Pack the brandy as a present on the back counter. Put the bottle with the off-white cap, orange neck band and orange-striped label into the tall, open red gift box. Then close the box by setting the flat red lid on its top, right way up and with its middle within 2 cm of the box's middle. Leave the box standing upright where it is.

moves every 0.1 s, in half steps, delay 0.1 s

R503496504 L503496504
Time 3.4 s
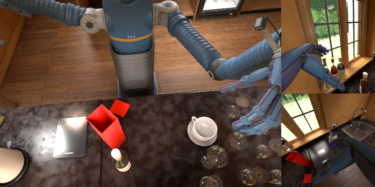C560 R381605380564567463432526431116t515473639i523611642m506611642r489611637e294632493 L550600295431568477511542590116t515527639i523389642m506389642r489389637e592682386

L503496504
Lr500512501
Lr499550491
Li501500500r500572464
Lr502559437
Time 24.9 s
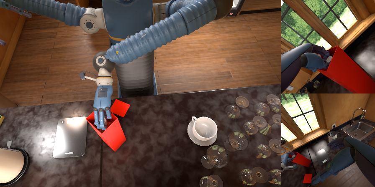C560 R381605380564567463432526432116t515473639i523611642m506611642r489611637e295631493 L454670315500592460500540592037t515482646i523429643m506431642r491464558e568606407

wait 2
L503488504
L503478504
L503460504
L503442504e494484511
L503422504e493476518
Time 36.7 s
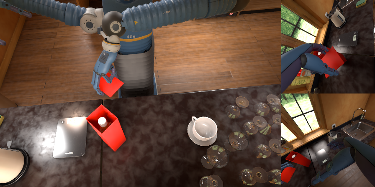C560 R381605380564567462432526432116t515473639i523611642m506611642r489611637e294631493 L460652352512599495561496579081t515488648i527392641m507391648r491476571e586606415

L491474420500506500500e465518466
L490492406500506500500e459528457
L492502402498504500500e457532455
L493506410498504500500e458532459
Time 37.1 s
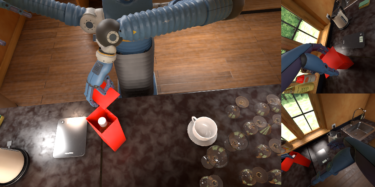C560 R381605380564567463432526432116t515473639i523611642m506611642r489611637e294631493 L458649333512599495565496576081t515488648i527392641m507391648r491476571e578611407

L494508426e461528465
L496510444e468524471
L497508464e477518478
L500508480e485514485
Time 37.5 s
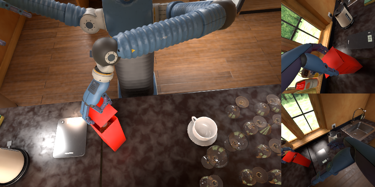C560 R381605380564567462432526432116t515473639i523611642m506611642r489611637e294631493 L457652320512599495566496575081t515488648i527392641m507391648r491476571e573615401

L500502490e488508490
Le491506494
hold
hold
hold
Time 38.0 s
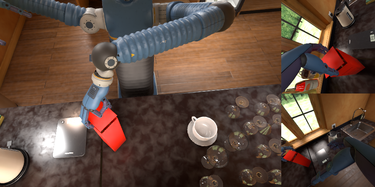C560 R381605380564567462432526432116t515473639i523611642m506611642r489611637e294631493 L456653318512599495566496575081t515488648i527392641m507391648r491476571e572616401

hold
L502500502498500500500
L500504502496500499500
L500506502496500499500
L500506502495500497500
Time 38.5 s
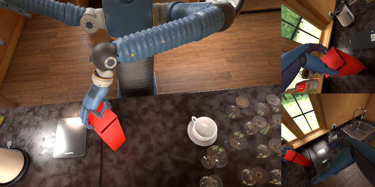C560 R381605380564567463432526432116t515473639i523611642m506611642r489611637e294631493 L456654318513599493566497575081t515488648i527392641m507391648r491476571e572616401

L500506502495500497500
L499506504
L501508504
L502510502498500500500
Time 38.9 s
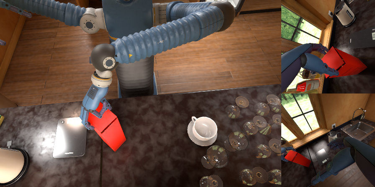C560 R381605380564567463432526432116t515473639i523611642m506611642r489611637e294631493 L456656318514599491566498576081t515488648i527392641m507391648r491476571e572616401

L504508501
L503508504
L503508504
L502508502
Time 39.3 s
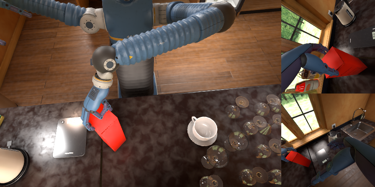C560 R381605380564567463432526432116t515473639i523611642m506611642r489611637e294631493 L456659318514599490566498576082t515488648i527392641m507391648r491476571e573617400

L502506502e491500498
hold
hold
hold
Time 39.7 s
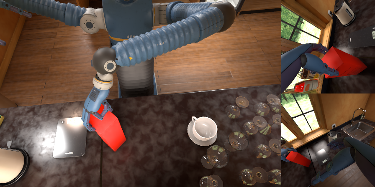C560 R381605380564567462432526432116t515473639i523611642m506611642r489611637e295631493 L456660318514599490565498576082t514489648i527392641m507391648r491476571e572616401

hold
Lt500502499i500493498m500493498
Lm499493498
Li500493498m499493498
